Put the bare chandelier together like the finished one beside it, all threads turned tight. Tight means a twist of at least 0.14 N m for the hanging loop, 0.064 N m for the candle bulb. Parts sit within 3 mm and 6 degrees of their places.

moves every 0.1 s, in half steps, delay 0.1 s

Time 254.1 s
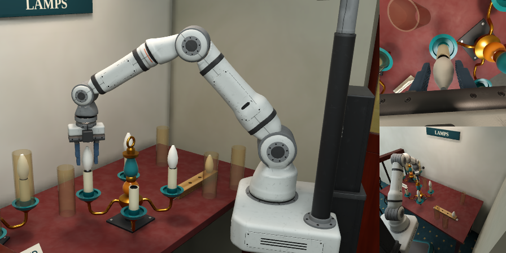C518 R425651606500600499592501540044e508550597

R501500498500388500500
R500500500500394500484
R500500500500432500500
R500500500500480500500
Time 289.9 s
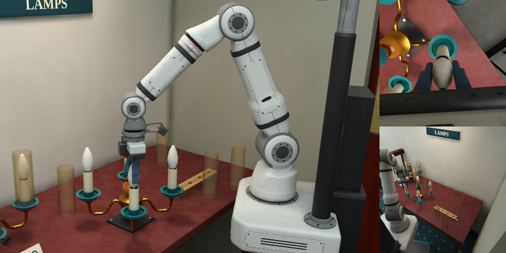C518 R466652578500600500522500402033e535532585

R496500499501614503500
R496500499502614501500
R497500501500616500500
R497500501500616500500
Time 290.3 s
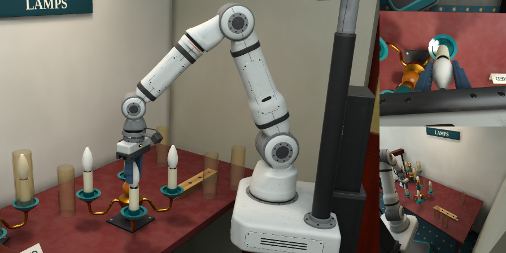C518 R466652577500600500435500424033e535532585

R498500499502614501500
R498500499502614501500
R498500499500614500500
R498500499500614500500
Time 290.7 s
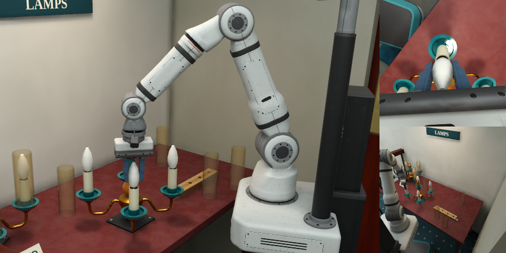C518 R466652577500600500400500498033e535532585

R498500499500612500500
R498500499500612500500
R498500499500612500500
R498500499502606501500
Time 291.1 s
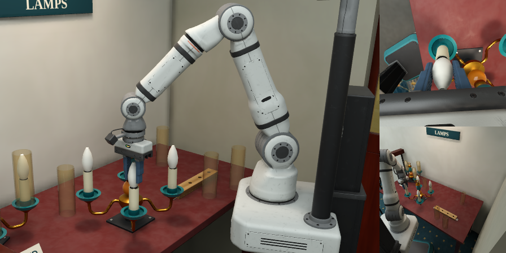C518 R466652577500600500424500565033e535532585

R498500499502568501500
hold
hold
hold
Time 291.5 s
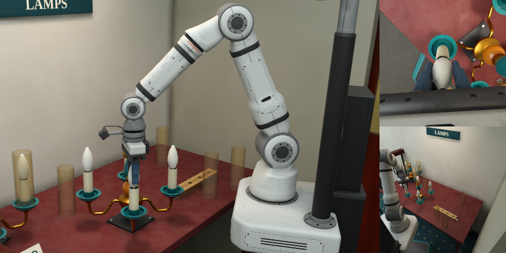C518 R466652577500600500465500594033e535532585

R499498497500498500511
R499498497500488500500
R499498497499450502500
R500500500499410502500
R501500503500392500500
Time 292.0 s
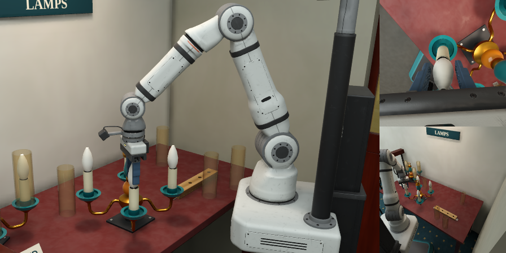C518 R466652577500600500451500587044e535532585

R502500501500388500500
R500500500500388500500
R502500501500388500500
R500500500500388500500
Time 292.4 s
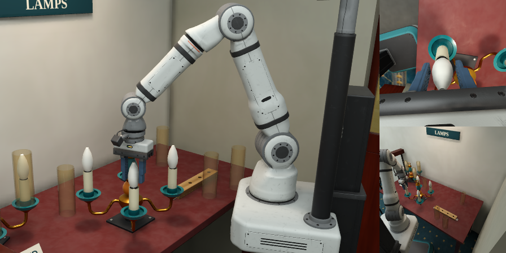C518 R466652577500600500401500515044e535532585

R500500500500388500500
R500500500500388500500
R500500500500388500500
R500498500500390500500
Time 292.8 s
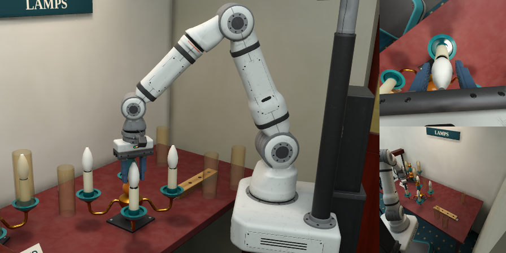C518 R466652577500600500416500445044e535532585

R500498500500390500500
R500500500500388500500
R500500500500388500500
R500500500500388500500
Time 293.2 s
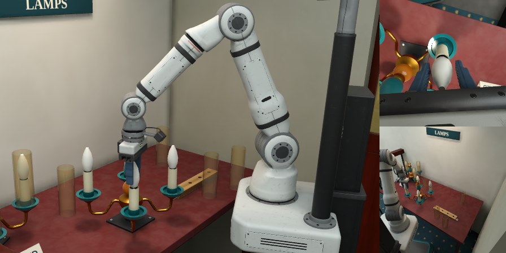C518 R466652577500600500483500401044e535532585

R500500500500388500500
R500500500500388500500
R500500500500388500500
R500498500500390500500
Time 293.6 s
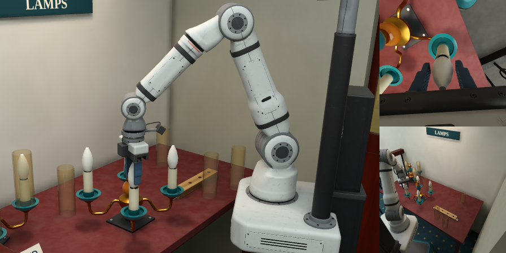C518 R466652577500600500561500421044e535532585

R500498500500390500500
R500500500500388500500
R500500500500388500500
R500500500500388500500
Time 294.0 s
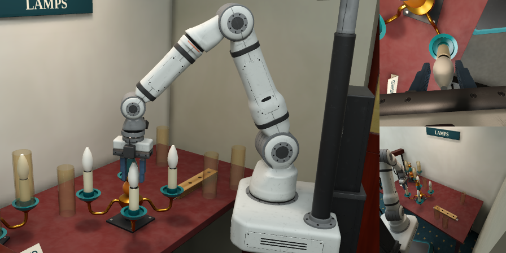C518 R466652577500600500600500501044e535532585

R500500500500388500500
R502500501500388500500
R502500501500388500500
R500500500500388500500
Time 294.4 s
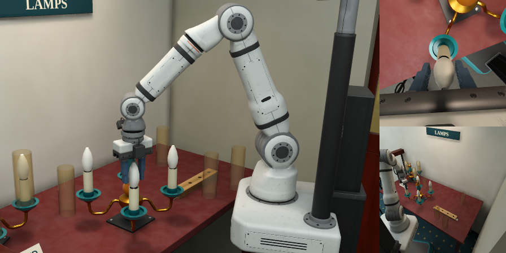C518 R466652577500600500574500567044e535532585

R500500500500396500484
R500500500500432500500
R500498500499480502500
R500498500499536502500
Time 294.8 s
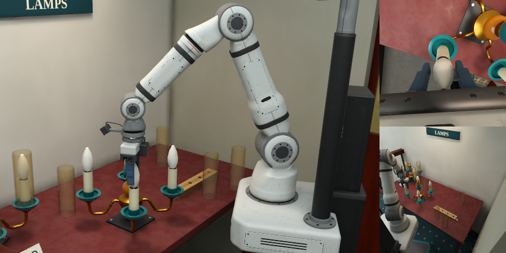C518 R466652577500600500513500599044e535532585

R500500500500582500500
R501500498500602500500
R500500496500606500500
R500500496500606500495
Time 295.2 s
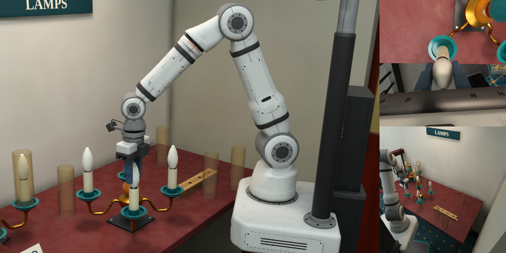C518 R466652578500600500557500582033e535532585

R500500496500608500500
R498500495499608502500
R498500495499606502500
R497500497499606502500
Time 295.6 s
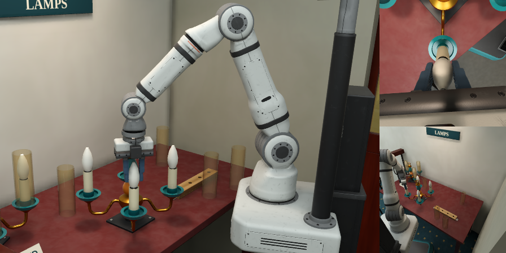C518 R466652578500600501598500519032e535532585

R497500497499606502500
R495500496499608502500
R495500496499608502500
R494500498499606502500
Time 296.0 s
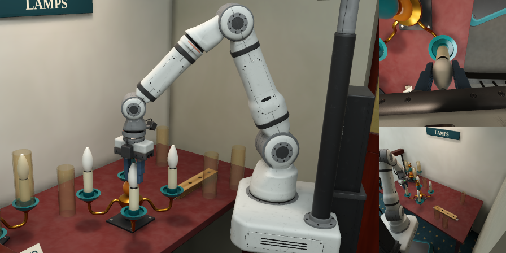C518 R466652578500600500583500444032e535532585

R494500498501606503500
R494500498502608501500
R494500498502608501500
R494500500501606503500
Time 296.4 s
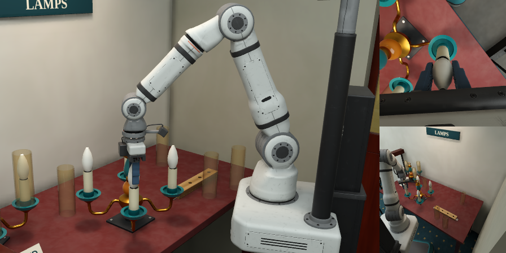C518 R467652578501600500520500402032e535532585

R496500500501606503500
R496500500502606501500
R496500500502604501500
R496500500502592501500
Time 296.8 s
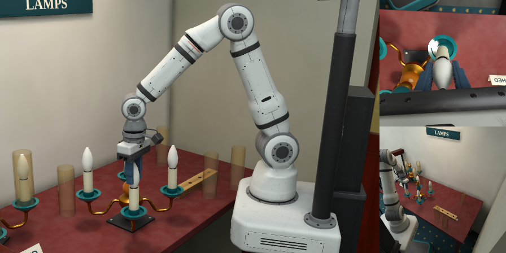C518 R466652577500600500446500416032e535532585

R497500501502578501500
R497500501502572501500
R497500501500566500500
R498500499500542500500
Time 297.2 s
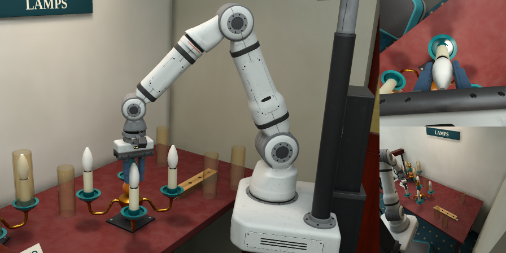C518 R466652578500600500406500466034e535532585

R498500499500518500500
hold
hold
R499500497499502502514
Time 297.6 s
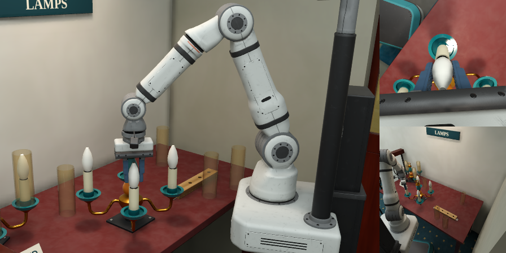C518 R466653578500600501402500478033e535532585

hold
hold
hold
hold
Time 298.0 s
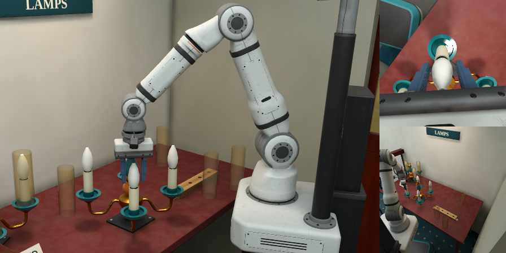C518 R466653577500600500402500479047e535532585

hold
R500486500
R500462500
R499442502
R497434503
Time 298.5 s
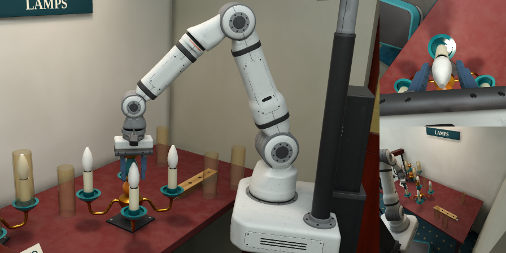C518 R466649577499600500402499479047e537531586

R479438515
R455448532501496498500
R432464548499494497535
R420480557
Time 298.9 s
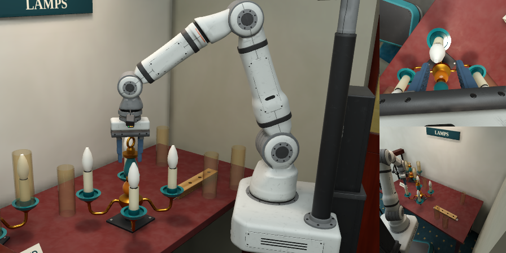C518 R461636581500600500403500478047e541530587

R416490561500496500500
R414496561
R413502563502496501500
R413508563502494501500
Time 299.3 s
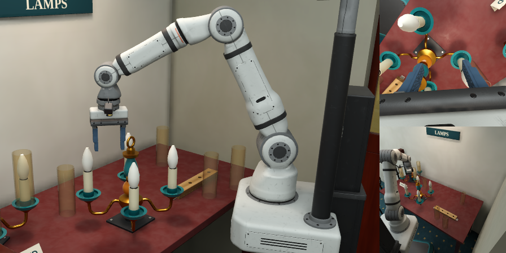C518 R443633593500600500403500475073e528535591

R416512561
R416514561499496502500
R416520561499496502500
R416526560500496500500
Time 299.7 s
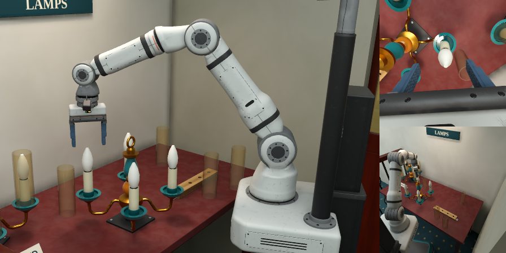C518 R425635606500600500404500472082e512546597

R420534557502494501500
R425544554
R443554542499496502500
R467564524
